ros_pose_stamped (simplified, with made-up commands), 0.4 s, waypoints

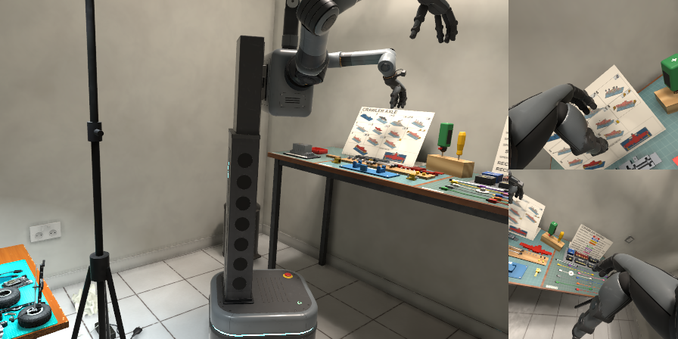R 421 -363 1323, -1 -1 -100, 99 17 -1, 96, tips 17 -13 122, 29 106 123, 6 107 125, -18 107 121. L 658 239 1091, 2 4 -100, -84 -54 -4, 60, tips 17 -9 124, 27 -85 125, 6 -85 125, -16 -85 121. Base. Camera -269 -1534 1135, 13 97 -21, 99 -12 5
right_pose: {position: {x: 0.4212, y: -0.3634, z: 1.3230}, orientation: {x: -0.644, y: -0.765, z: 0.005, w: 0.000}}
right_gripper: {position: 0.0960}
right_thumb: {thumb_x: 0.0168, thumb_y: -0.0127, thumb_z: 0.1219}
right_index: {index_x: 0.0291, index_y: 0.1060, index_z: 0.1235}
right_middle: {middle_x: 0.0056, middle_y: 0.1070, middle_z: 0.1246}
right_ring: {ring_x: -0.0180, ring_y: 0.1068, ring_z: 0.1211}
left_pose: {position: {x: 0.6583, y: 0.2394, z: 1.0908}, orientation: {x: -0.878, y: 0.479, z: -0.001, w: 0.022}}
left_gripper: {position: 0.0598}
left_thumb: {thumb_x: 0.0168, thumb_y: -0.0086, thumb_z: 0.1237}
left_index: {index_x: 0.0270, index_y: -0.0848, index_z: 0.1247}
left_middle: {middle_x: 0.0056, middle_y: -0.0851, middle_z: 0.1246}
left_ring: {ring_x: -0.0160, ring_y: -0.0852, ring_z: 0.1211}
base: {forward: 0.0000, left: 0.0000, turn_left: 0.000}

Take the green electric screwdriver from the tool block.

right_pose: {position: {x: 0.4194, y: -0.3607, z: 1.3241}, orientation: {x: -0.644, y: -0.765, z: 0.006, w: -0.001}}
right_index: {index_x: 0.0291, index_y: 0.1059, index_z: 0.1235}
left_pose: {position: {x: 0.6549, y: 0.2421, z: 1.0915}, orientation: {x: -0.878, y: 0.479, z: -0.003, w: 0.022}}
left_gripper: {position: 0.0595}
left_thumb: {thumb_x: 0.0169, thumb_y: -0.0089, thumb_z: 0.1241}
left_index: {index_x: 0.0268, index_y: -0.0844, index_z: 0.1249}
left_middle: {middle_x: 0.0056, middle_y: -0.0853, middle_z: 0.1247}
left_ring: {ring_x: -0.0163, ring_y: -0.0856, ring_z: 0.1211}
base: {forward: 0.0024, left: 0.0000, turn_left: -0.061}
